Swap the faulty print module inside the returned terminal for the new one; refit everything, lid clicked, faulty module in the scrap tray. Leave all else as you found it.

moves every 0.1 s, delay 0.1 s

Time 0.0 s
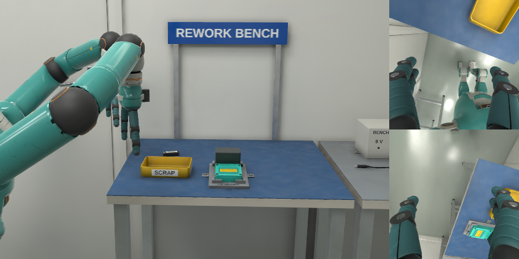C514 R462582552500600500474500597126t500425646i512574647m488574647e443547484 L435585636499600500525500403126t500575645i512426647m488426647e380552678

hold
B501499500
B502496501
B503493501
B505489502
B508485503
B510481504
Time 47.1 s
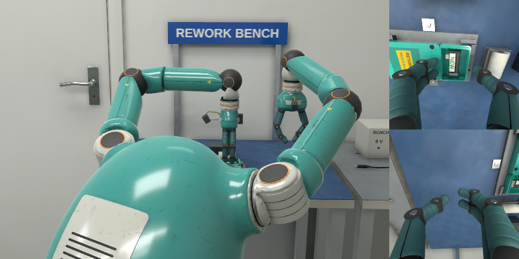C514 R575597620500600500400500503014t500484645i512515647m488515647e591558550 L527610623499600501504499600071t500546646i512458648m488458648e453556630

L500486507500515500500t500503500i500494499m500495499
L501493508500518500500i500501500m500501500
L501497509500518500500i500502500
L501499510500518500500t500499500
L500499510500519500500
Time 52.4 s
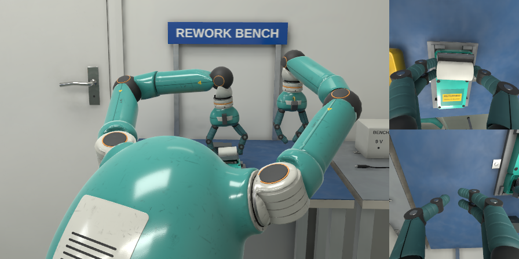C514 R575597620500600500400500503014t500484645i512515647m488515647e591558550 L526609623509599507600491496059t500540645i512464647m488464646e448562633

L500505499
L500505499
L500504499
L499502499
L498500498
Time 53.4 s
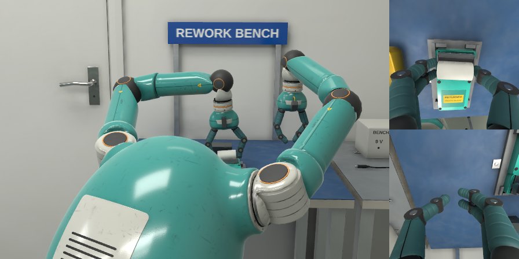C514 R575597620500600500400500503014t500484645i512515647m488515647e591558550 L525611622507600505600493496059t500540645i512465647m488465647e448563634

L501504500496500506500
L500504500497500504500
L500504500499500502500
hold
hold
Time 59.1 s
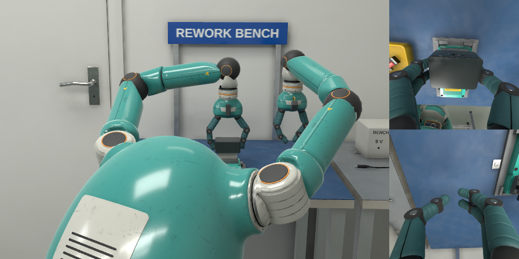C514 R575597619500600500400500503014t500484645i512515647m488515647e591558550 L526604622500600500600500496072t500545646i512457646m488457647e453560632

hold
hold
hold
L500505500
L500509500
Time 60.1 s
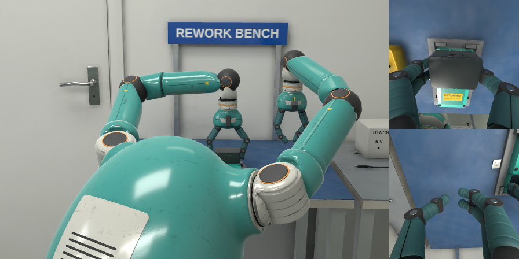C514 R575597620500600500400500503014t500484645i512515647m488515647e591558550 L526611622500600500600500496072t500546645i512457646m488457647e452562633

L500509500
L500509500
L500508500499500500500
L500505500
L500502500
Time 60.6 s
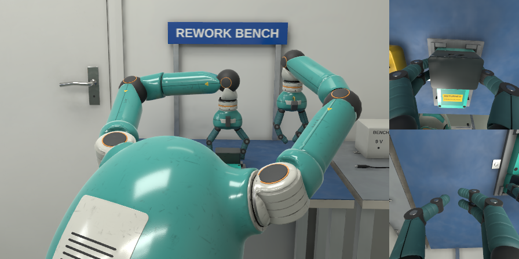C514 R575597619500600500400500503014t500484645i512515647m488515647e591558550 L526612622500600500600500496072t500546645i512458646m488457646e452563633

L500499500
L500497500
L500496500
hold
hold
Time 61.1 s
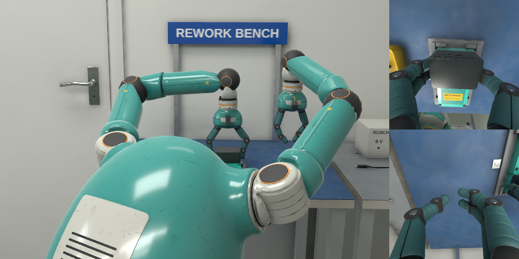C514 R575597620500600500400500503014t500484645i512515647m488515647e591558550 L526611622500600499600500496072t500546645i512458646m488458646e452563633

hold
L500501500
L500502500
L500502500
hold
hold
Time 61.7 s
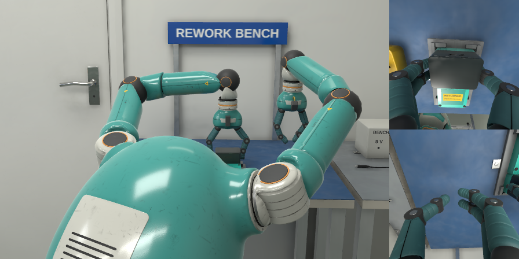C514 R575597620500600500400500503014t500484645i512515647m488515647e591558550 L526612622500600499600500496072t500546645i512458646m488458646e452563633

L500500499t500483499i500514499m500514499
L500499499t500499500i500500501m500500501
Lt500501500i500499500m500499500
L500497500t500502500i500498500m500498500
L500488500t500503500i500497500m500497500
L500479500t500507500i500491500m500491500
L500476500t500513500i500487500m500487500
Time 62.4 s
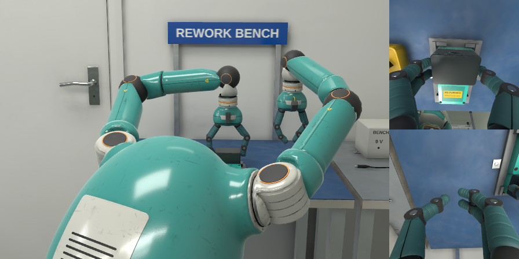C514 R575597620500600500400500503014t500484645i512515647m488515647e591558550 L526608622500600499600500496079t500550645i512454647m488454647e452562633

L499476500t500509500
L495475500t500504500
L490474500
L484473501e487489495
L481475501
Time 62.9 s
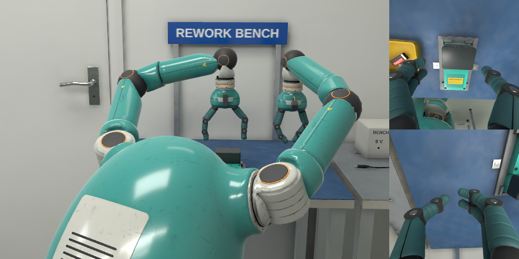C514 R575597620500600500400500503014t500484645i512515647m488515647e591558550 L523594622501600499600499496100t500559646i512442647m488442647e452557631

L487485501
hold
hold
hold
hold
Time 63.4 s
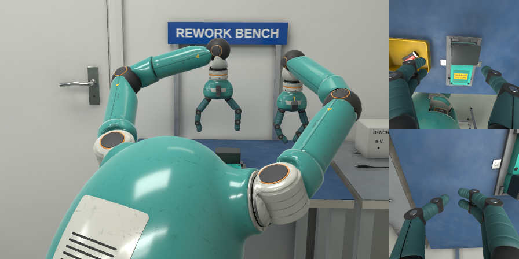C514 R575597620500600500400500503014t500484645i512515647m488515647e591558550 L518588623501600499600499496100t500559646i512442647m488442647e448555630

L500500500
hold
hold
hold
hold
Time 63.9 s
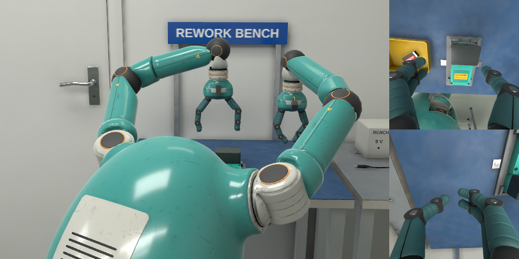C514 R575597620500600500400500503014t500484645i512515647m488515647e591558550 L518588623500600499600500496100t500559646i512442647m488442647e448555630

hold
hold
hold
hold
hold
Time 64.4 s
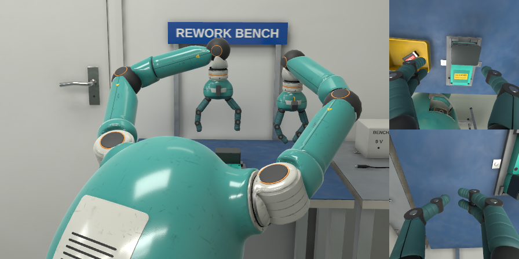C514 R575597620500600500400500503014t500484645i512515647m488515647e591558550 L518588623500600499600500496100t500559646i512442647m488442647e448555630

done
